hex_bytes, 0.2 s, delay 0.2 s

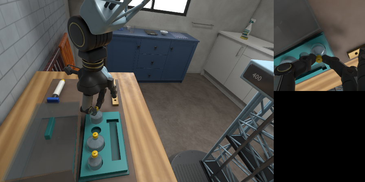R -100 384 395, 1 100 6, 30 -6 95, 10, tips 0 -19 175, 30 106 172, 0 14 177, -30 95 176. Camera 486, 8 59 81, 99 -14 0

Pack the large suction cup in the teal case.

7FE7FA84C800800800FFF80078E8378008008008008B086B800800800
